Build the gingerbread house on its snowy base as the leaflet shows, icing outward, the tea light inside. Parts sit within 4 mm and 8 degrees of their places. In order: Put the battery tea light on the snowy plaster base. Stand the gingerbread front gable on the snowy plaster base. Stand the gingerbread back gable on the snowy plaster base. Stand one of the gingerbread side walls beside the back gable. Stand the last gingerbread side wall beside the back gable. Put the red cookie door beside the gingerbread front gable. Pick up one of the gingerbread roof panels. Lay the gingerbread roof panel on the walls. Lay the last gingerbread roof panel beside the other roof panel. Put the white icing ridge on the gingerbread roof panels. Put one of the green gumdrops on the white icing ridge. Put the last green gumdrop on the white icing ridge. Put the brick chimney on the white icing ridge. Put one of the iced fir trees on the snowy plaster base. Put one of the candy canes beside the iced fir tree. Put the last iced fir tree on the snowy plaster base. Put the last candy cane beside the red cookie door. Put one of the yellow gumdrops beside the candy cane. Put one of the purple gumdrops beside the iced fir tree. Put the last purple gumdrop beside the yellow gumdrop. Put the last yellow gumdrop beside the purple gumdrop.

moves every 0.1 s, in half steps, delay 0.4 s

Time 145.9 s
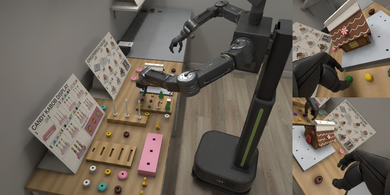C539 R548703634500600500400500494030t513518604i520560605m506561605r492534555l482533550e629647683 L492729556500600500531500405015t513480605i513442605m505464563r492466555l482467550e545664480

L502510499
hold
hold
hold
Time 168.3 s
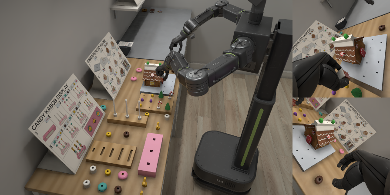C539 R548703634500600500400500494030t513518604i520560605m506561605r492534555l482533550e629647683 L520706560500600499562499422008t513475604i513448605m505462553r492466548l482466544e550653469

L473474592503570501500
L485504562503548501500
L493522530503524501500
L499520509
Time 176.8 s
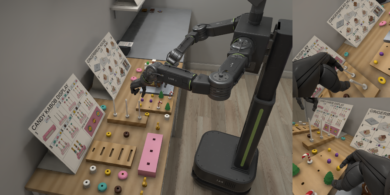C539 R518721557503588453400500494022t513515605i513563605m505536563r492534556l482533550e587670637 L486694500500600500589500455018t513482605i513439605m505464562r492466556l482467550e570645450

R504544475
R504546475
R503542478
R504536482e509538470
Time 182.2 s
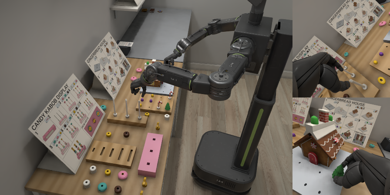C539 R533727614491588454402500521009t513524604i513555605m505538553r492535547l482535543e621675673 L486693500500600500589500455018t513482605i513439605m505464562r492466556l482467550e570645450

R504508501503500503500
R504512501e499502498
R503512501
R503512501
R503510501
R503510501
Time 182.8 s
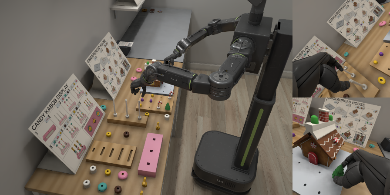C539 R533728614490589455402500521009t513524604i513555605m505538553r492535547l482535543e621675672 L486693500500600500589500455018t513482605i513439605m505464562r492466556l482467550e570645450

R502510499
R502510499
R502512499
hold
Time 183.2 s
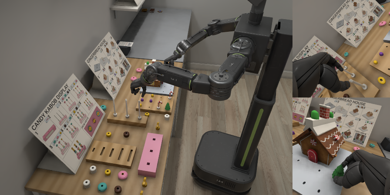C539 R533730614490589456402499521009t513524604i513555605m505538553r492535547l482535543e621676672 L486693500500600500589500455018t513482605i513439605m505464562r492466556l482467550e570645450

hold
Rt503516495r499501500
R503500501
hold
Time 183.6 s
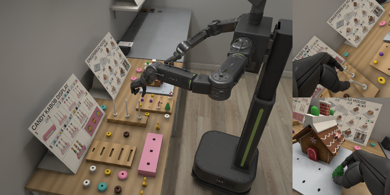C539 R533732614490589456402499521009t513524604i513555605m505538553r492535547l482535543e621677672 L486693500500600500589500455018t513482605i513439605m505464562r492466556l482467550e570645450

hold
hold
Rt501510498i501491498
R503500501t500502500i500498500
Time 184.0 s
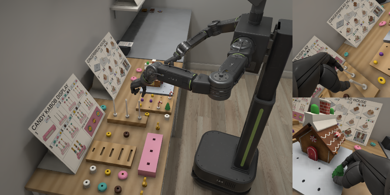C539 R533733614489589456402499521009t514524604i513555605m505538553r491536547l482535543e621677671 L486693500500600500589500455018t513482605i513439605m505464562r492466556l482467550e570645450

Rt500499500i500501500
Rt500498500i500501500
Rt500498500i500502500
Rt500498500i500502500
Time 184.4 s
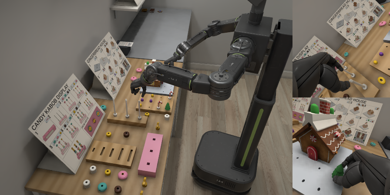C539 R533733614489589456402499521010t515524605i513555606m505538553r491536547l482535543e621677671 L486693500500600500589500455018t513482605i513439605m505464562r492466556l482467550e570645450

Rt499495500i500505500m500499503r500500501l500500501
Rm500499506r501497503l501498503
Rt499496500m500499506r500498505l500498504
Rt499498500m500500505r500499503l500499502
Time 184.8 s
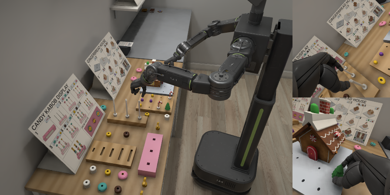C539 R533733614489589456402499521013t515522605i513558606m505538553r491536547l482535543e621677671 L486693500500600500589500455018t513482605i513439605m505464562r492466556l482467550e570645450

R504492505m500500504r500500502l500500501 L514504510504500499500
R504480511t499500500r500500502l501500501 L529512524508500497500
R510460522504506499500 L554524545516500492500
R517440530513514494500r500500502l500500501 L578538566525500487500
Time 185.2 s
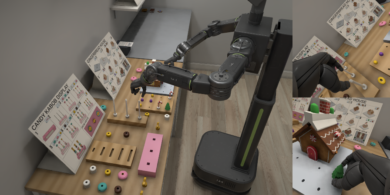C539 R533733614489589456402499521020t514517605i513562606m505536559r492534551l482533546e621677671 L486693500500600500589500455018t513482605i513439605m505464562r492466556l482467550e570645450

R530420545525526487500r500500502l500500501 L594548584533500484500
R543404557538540481500l500500501e495440523 L607556594537500483500
R549400563543548479500r500500502l500500501e485432518 L604558593535500484500
R550410559543548479500r500500501l500500501e475420513 L598556587533500484500
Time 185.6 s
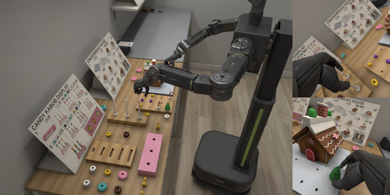C539 R534729616489589457403499523020t513517605i513562606m505536562r492534553l482533547e622676673 L492696505503600506589500455018t513482605i513439605m505464562r492466556l482467550e572645449

R547424549540542480500l500500501e456380502 L589554581530500483500
R539440539534536482500e449350494 L588558582530500483500
R531452534527530486500l501500501e455344486 L585564581529500486500
R521470524518520490500e468390481 L568562568522500490500
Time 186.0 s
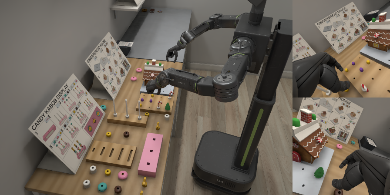C539 R540714626492597478410502544020t513517605i513562606m505536562r492534555l482533549e622667676 L509706521512596525589501455018t513482605i513439605m505464562r492466556l482467550e575645447

R512484515 L547554549514502493500
L525534529
hold
hold
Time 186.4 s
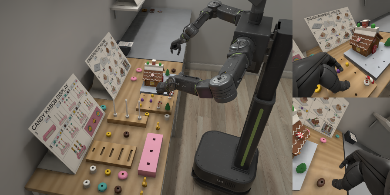C539 R547704633498600497421500562020t513517605i513562606m505536562r492534555l482533550e615646677 L524716535520589541590500456018t513482605i513439605m505464562r492466556l482467550e573647448

hold
hold
hold
hold
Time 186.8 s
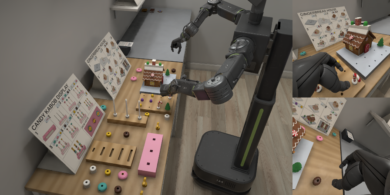C539 R547703634500600500423500564020t513517605i513562606m505536562r492534556l482533550e613638675 L528722540523586545589500455018t513482605i513439605m505464562r492466556l482467550e570651450

L502500499
hold
L502500499
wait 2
L505512509500498500500
L510524516
L512536521498498501500
L512540523498498501500e475522519
L512542523e474522522
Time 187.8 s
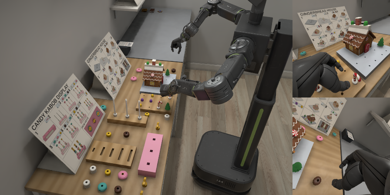C539 R547703634500600500423500564020t513517605i513562606m505536562r492534556l482533550e613638675 L528722540523586545589500455018t513482605i513439605m505464562r492466556l482467550e570651450

L512538523
L513536519
L512530517
L508520512
